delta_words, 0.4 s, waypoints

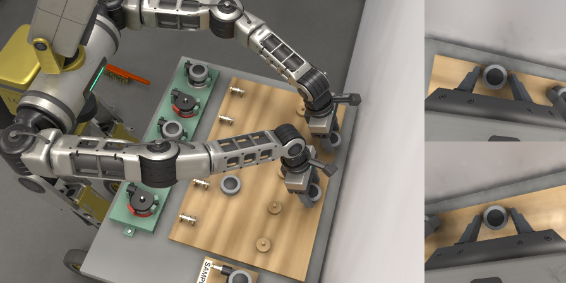R 246 1141 565, 38 91 -13, -32 0 -95, 64. L 317 1142 721, 39 91 -13, -31 0 -95, 65. Base. Camera 1174, 0 85 53, 100 0 0

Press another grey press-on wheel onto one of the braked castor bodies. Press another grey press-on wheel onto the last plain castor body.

R close 26 L right 0 tipaway 0 close 26 B500500500
